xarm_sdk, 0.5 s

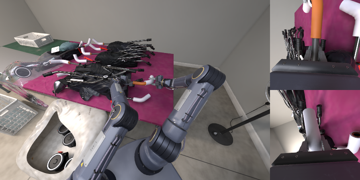R 527 -473 933, 85 36 -39, -45 9 -89, 39. L 599 -286 949, 45 -69 -56, -41 40 -82, 20. Camera 42 -41 1506, 59 -32 -74, -48 -88 0
right.set_servo_cartesian([526.6, -473.2, 932.7, -113.9, 13.7, -73.2])
right.set_gripper_position(300)
left.set_servo_cartesian([598.9, -286.4, 949.2, -124.6, -6.2, -142.8])
left.set_gripper_position(152)

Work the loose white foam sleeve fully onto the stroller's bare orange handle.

right.set_servo_cartesian([517.7, -451.7, 939.2, -116.4, 11.7, -84.0])
right.set_gripper_position(165)
left.set_servo_cartesian([598.5, -286.4, 948.3, -124.7, -5.6, -143.2])
left.set_gripper_position(78)
